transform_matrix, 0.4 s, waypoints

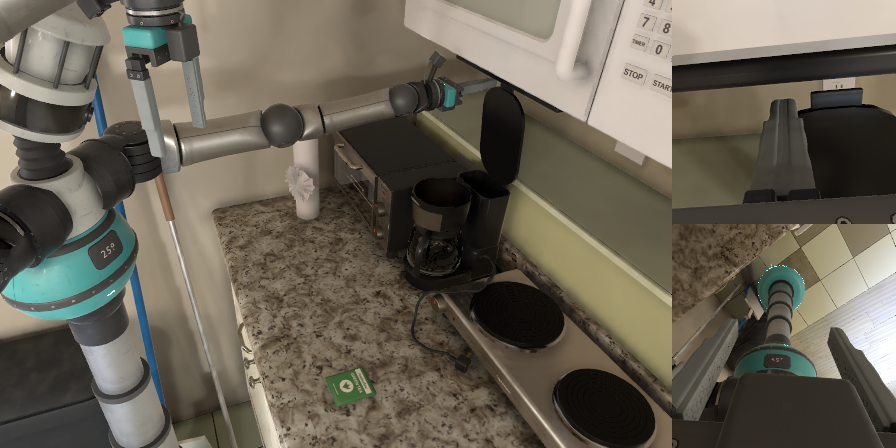R 277 0 627, 0 0 -100, 0 -100 0, 80. L 619 691 503, 74 67 4, 67 -74 -1, 0. Camera 676 -497 907, -28 77 -58, 94 34 0
right matrix: 1.000 0.000 0.002 0.277 0.000 -1.000 0.003 0.000 0.002 -0.003 -1.000 0.627; gripper: 0.080
left matrix: -0.023 0.668 0.744 0.619 -0.028 -0.744 0.668 0.691 0.999 -0.005 0.036 0.503; gripper: 0.000

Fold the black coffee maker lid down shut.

right matrix: 1.000 0.000 0.002 0.277 0.000 -1.000 0.002 0.001 0.002 -0.002 -1.000 0.627
left matrix: -0.016 0.671 0.741 0.599 -0.024 -0.742 0.670 0.676 1.000 -0.007 0.028 0.495
